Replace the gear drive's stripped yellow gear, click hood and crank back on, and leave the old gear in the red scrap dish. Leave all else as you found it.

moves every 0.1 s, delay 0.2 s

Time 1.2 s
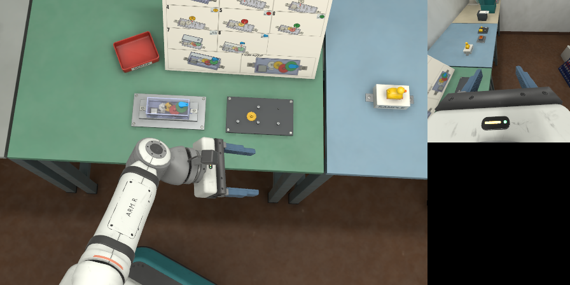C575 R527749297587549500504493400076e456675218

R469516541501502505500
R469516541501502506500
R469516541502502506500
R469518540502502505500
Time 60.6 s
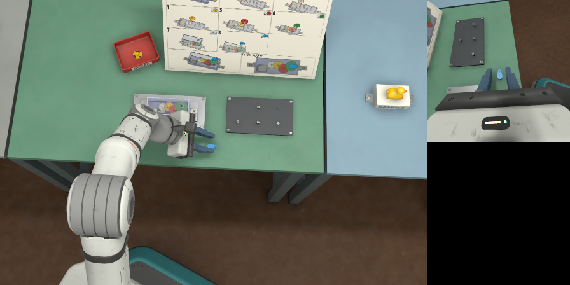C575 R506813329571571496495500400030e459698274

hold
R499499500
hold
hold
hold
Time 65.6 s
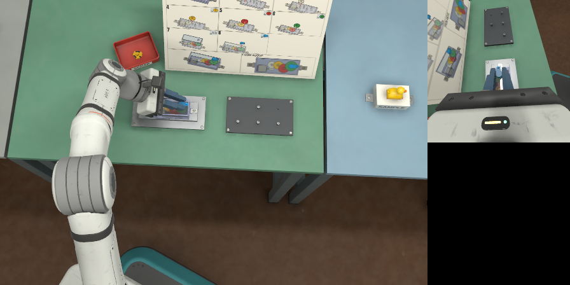C575 R487807355571570496495500400013e450708285

R501513500
R501512500
R501508500
R501504500
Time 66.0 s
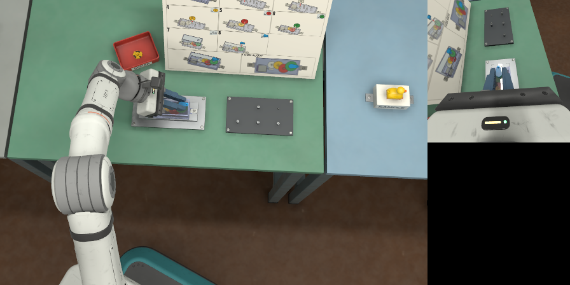C575 R487808355572569496495500400014e450709286

R501501500
R500499500
R500498500
hold
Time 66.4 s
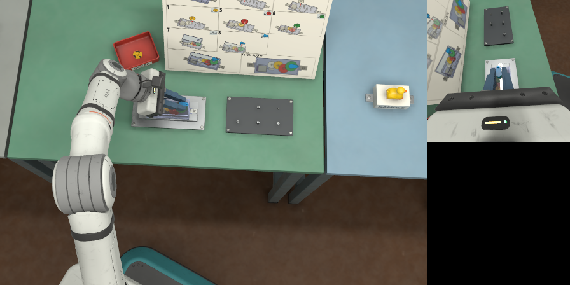C575 R487808355571570496495500400013e450708285

hold
R500499500500500500511
hold
hold
hold
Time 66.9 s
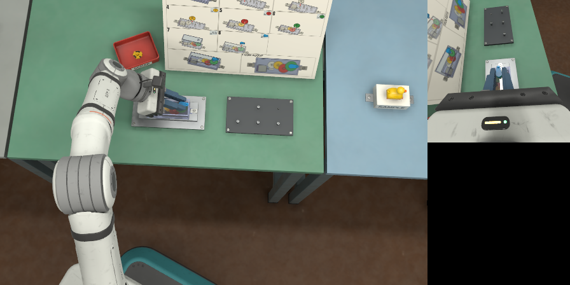C575 R487807355571571496495500400017e450708285

hold
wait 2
R500493499500500500521
R499483499
R494471500
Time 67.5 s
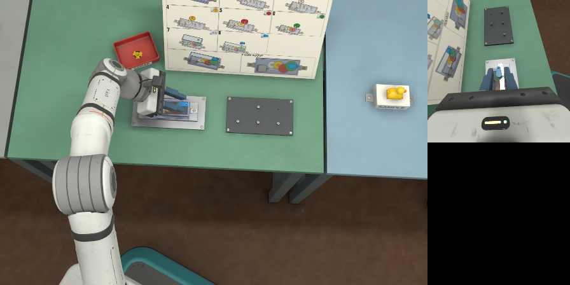C575 R487807355571571496495500400024e450708285

R488463501
R481461500
R477464500
R480474501
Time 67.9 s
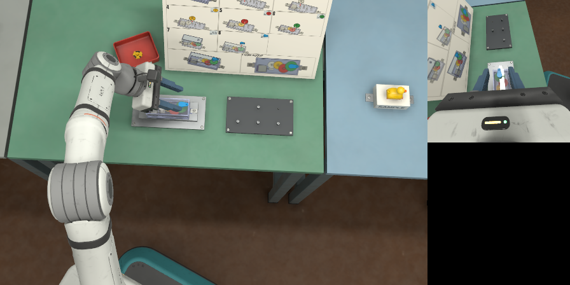C575 R484796356571571496495500400045e449703280

R487484501500500500500
R494493500
hold
R500500500
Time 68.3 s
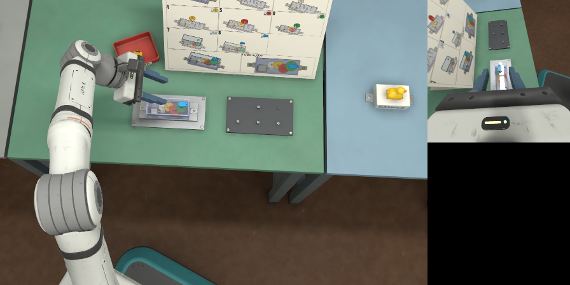C575 R476785356571571496495500400045e446700276

hold
hold
hold
hold
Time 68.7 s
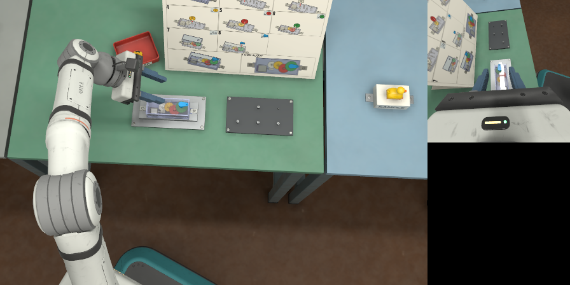C575 R476784356571571496495500400045e446700276

hold
hold
hold
hold
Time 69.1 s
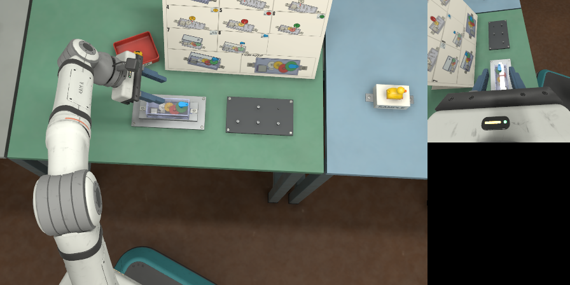C575 R476784356571571496495500400045e446700276

done
